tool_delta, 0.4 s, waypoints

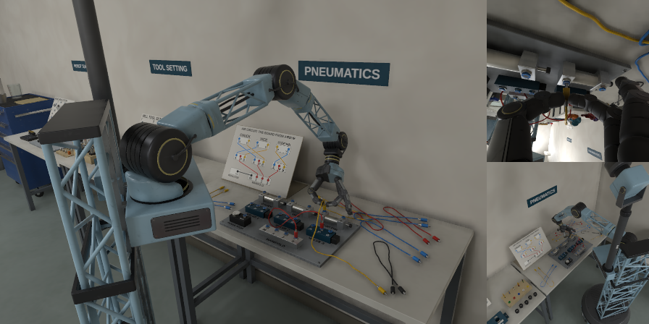R 286 715 1289, -26 77 -59, 91 -1 -41, 4, tips 0 -17 159, 30 94 177, 0 11 161, -30 94 177. Camera 795, -2 37 93, 100 6 0

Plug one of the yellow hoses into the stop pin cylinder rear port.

R507500500500500500496t500513492i500500500m500481488r500500500
